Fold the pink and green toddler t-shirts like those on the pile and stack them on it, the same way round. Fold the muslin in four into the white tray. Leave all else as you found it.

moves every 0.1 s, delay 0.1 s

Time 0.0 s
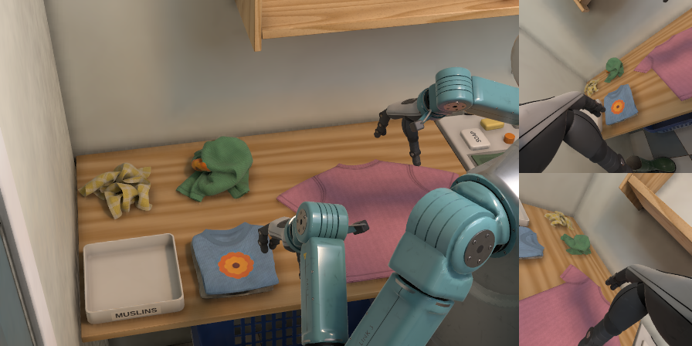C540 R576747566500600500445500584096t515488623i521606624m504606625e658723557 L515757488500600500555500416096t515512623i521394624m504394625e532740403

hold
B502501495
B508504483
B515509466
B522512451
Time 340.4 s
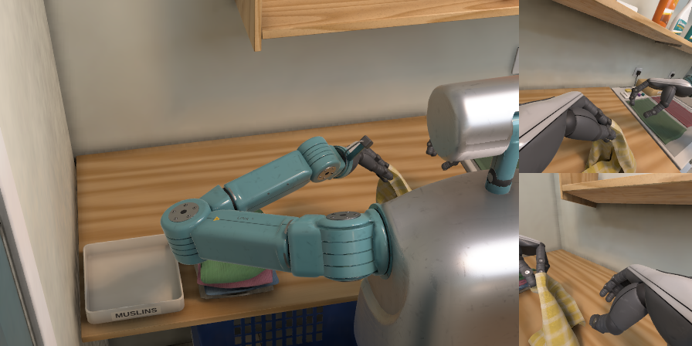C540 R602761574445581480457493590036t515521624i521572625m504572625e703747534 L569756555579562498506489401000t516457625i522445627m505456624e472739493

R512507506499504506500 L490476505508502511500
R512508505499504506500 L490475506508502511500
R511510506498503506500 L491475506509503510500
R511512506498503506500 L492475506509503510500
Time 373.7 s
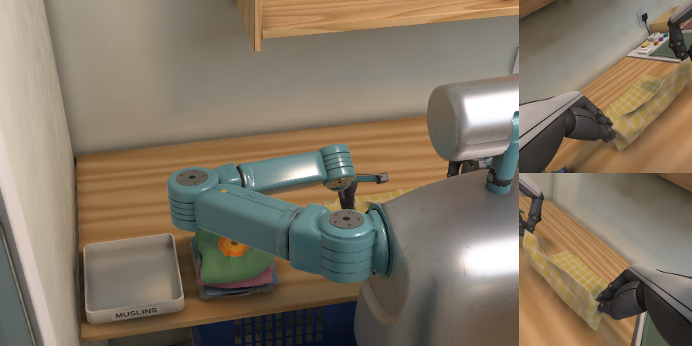C540 R610777563482598488463505593000t513546623i522549625m505551627e698751537 L551777551521598496504496400000t516456625i522447627m505456624e473728501

hold
R500500500
L500500500
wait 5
R500500502 L500500502
R500501505 L500500504
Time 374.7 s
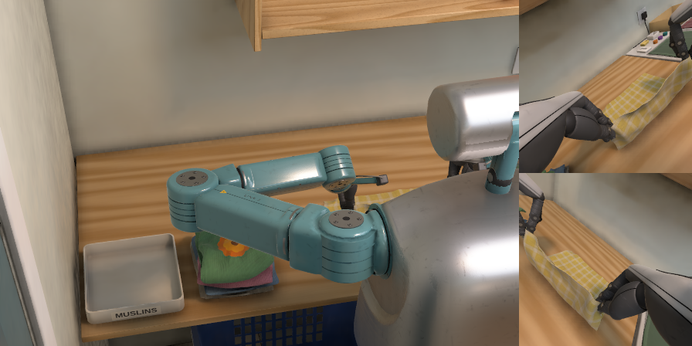C540 R610778563482598488463505593000t513546623i522549625m505551627e698751537 L551778550521598496504495400000t516456625i522447627m505456624e473728501

R500501509499500499500 L499501508499500500500
R500501512 L498501513
R499502516498500500500 L498502517499500500500
R499504519498500500500 L498503519498500500500
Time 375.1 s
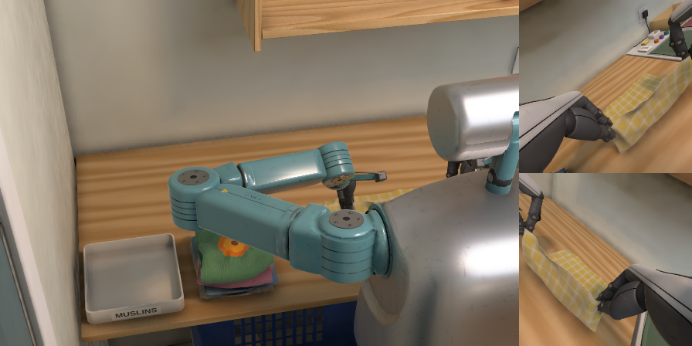C540 R610778566483598487463506593000t513546623i522549625m505551627e697751537 L551778554521598495504494400000t516456625i522447627m505456624e474728502

R499504520499500499500 L497504519
R498505520499500499500 L497505520499500499500
R498506520498500499500 L496506519498500500500e505498507
R498507520 L496507519498500500500e505498507
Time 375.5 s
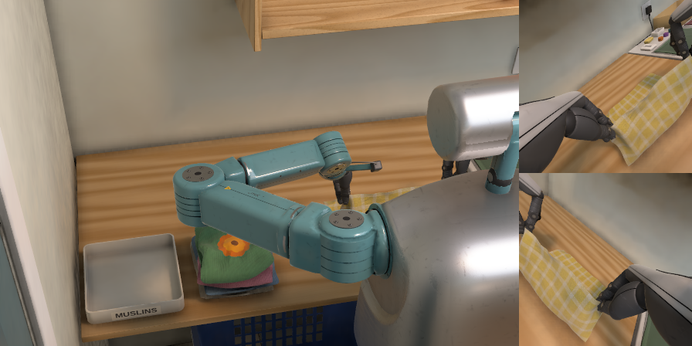C540 R609780574484597484463509592000t513546623i522549625m505551627e694751539 L549780562521597492504491400000t516456625i522447627m505456624e476728504

R498508519499500499500 L496508519498500500500e505500507
R497509518498501499500 L496509519
R497510518 L496510518499500500500
R498511518499500500500 L496511517498500500500
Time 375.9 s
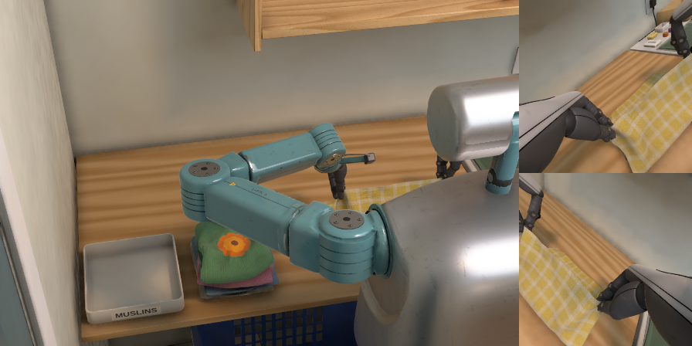C540 R608783582485597481463512592000t513546623i522549625m505551627e691751542 L548783570521597489503488401000t516456625i522447627m505456624e478728508

R498512517499500499500 L497512517
R498512517498500499500 L497512517499500500500
R497513516 L497513515499500500500
R498514515499500500500 L497514514498500500500
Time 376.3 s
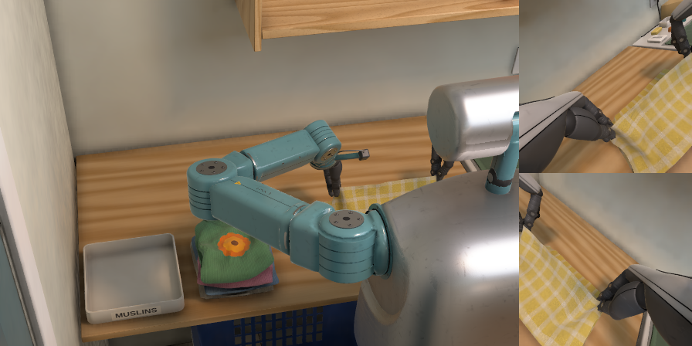C540 R607788590486597479463515592000t513546623i522549625m505551627e687752543 L546788577521597487503486401000t516456625i522447627m505456624e481730511

R498515514499500500500 L497515514
R498515514499500499500 L497515514499500500500
R497516514499500499500 L497516513
R498516513 L497516513499500500500
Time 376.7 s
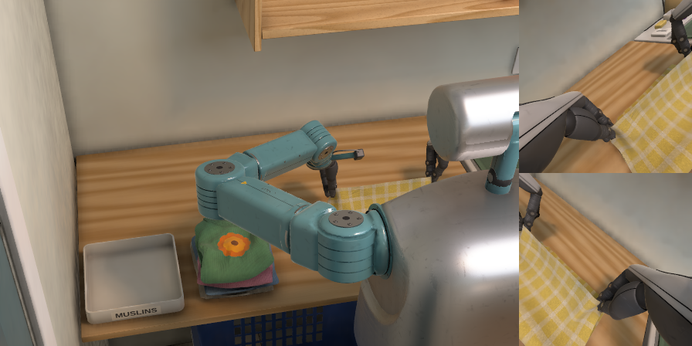C540 R606794596487596477463517591000t513546623i522549625m505551627e682754545 L545794583521597484503483401000t516456625i522447627m505456624e485733514

R498516511499500500500 L498517512499500500500
R498517511 L498517511
R498515509 L498515509499499500500e508503505
R499513507500500499500 L498512507
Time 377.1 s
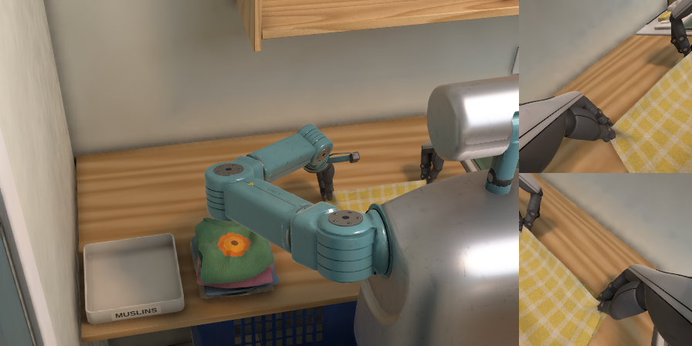C540 R605801601487596475463518591000t513546623i522549625m505551627e678755546 L544802588521596483503482402000t516456625i522447627m505456624e489737516

R499509505 L499508505500500500500
R499505503 L499506503
R500502501500501500500
R500501500
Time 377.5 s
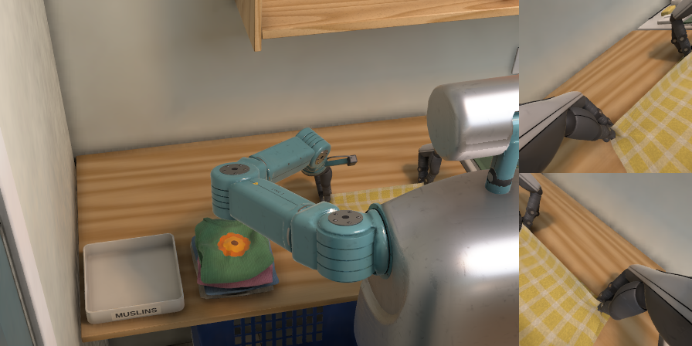C540 R605805603488596475463519591000t513546623i522549625m505551627e676756546 L543806591521596482503481402000t516456625i522447627m505456624e491737518

hold
hold
R500500500502500499500t505525487i496481490m500488492 L500501500502500502500t503469485i497524489m500506496
R500500500505500499500t504508496i498495497m500499497 L501501500504499503500t501489494i499506497m499494499
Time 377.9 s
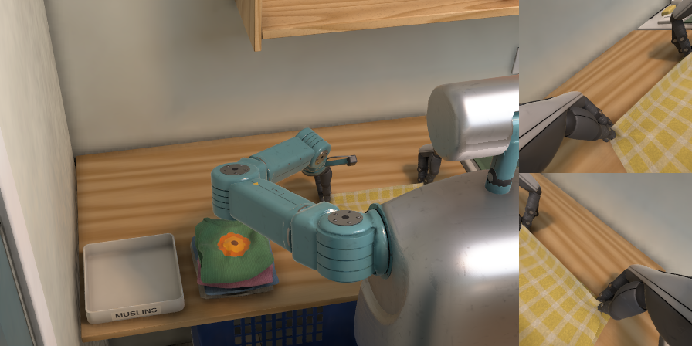C540 R605806604488596476464519591000t513546623i522549625m504551627e675756546 L543806591521596483503482402000t516456625i522447627m505456624e491738518

R500500500506501499500t503487501i500514501m501511498 L501500499505499504500t499511499i499492499m499486501
R500500499506501499500t503480502i500517501m502515499 L500500499505499504500t500514499i499487499m500482502
R500501499506501498500t504476502i499519500m501513499 L500500500505499504500t500521500i499486498m500483501
R500500500506501498500t501486501i499510500 L500500500505499503500t500513501i500491500m500488501
